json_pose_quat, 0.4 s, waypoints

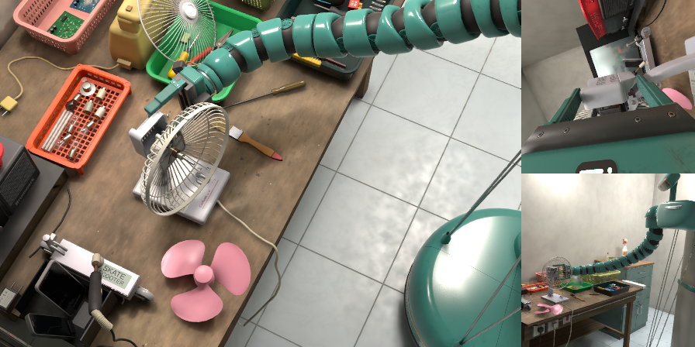R 824 -374 208, 88 47 -1, -5 7 -100, 97. Camera 850 459 1567, -12 -43 -89, -95 31 -2
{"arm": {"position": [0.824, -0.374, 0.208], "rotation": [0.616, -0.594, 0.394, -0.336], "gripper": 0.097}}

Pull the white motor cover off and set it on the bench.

{"arm": {"position": [0.723, -0.420, 0.189], "rotation": [0.549, -0.633, 0.371, -0.399], "gripper": 0.080}}
